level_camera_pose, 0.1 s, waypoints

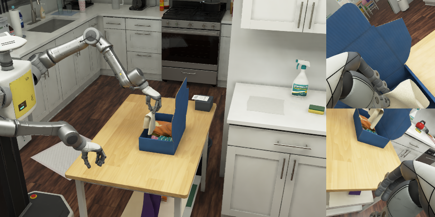R -337 1054 1499, 0 100 0, 79 0 61, 29, tips 15 28 135, 25 73 136, 7 73 135, -11 74 131. L -57 1009 1970, 0 100 0, -96 0 28, 0, tips 17 -39 135, 25 -54 136, 6 -56 135, -11 -52 132. Base. Camera 1245, 0 45 89, 100 0 0
R416764625500600500579500561029t500500500i500500500m500500500r500500500 L486752743500600500404500528000t500500500i500500500m500500500r500500500 B500500500

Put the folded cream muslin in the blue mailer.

R416763625499600500579501561029t500501500 L487759743t501487495i498507497m500503499r500499500 B500499500
